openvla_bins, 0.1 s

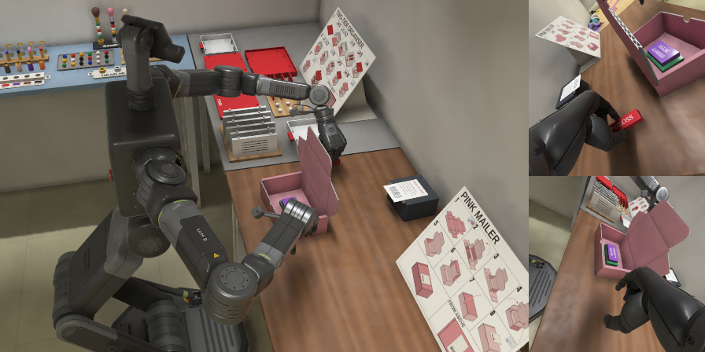R 84 176 1613, -1 76 65, 21 -63 75, 34, tips 15 13 124, 15 81 126, 6 44 74, -10 41 66, -22 39 60. L 205 -45 1964, -1 76 65, -40 -60 69, 8, tips 15 -30 124, 15 -61 125, 6 -44 64, -9 -41 57, -21 -41 52. Base. Camera 2088, 1 -76 -65

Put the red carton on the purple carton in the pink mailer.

128 128 128 128 128 128 90 128 128 128 128 128 128 128 128 128 128 128 128 128 128 128 132 125 122 128 118 120 0 128 128 128 128 128 128 128 128 128 128 128 128 128 128 128 128 128 128
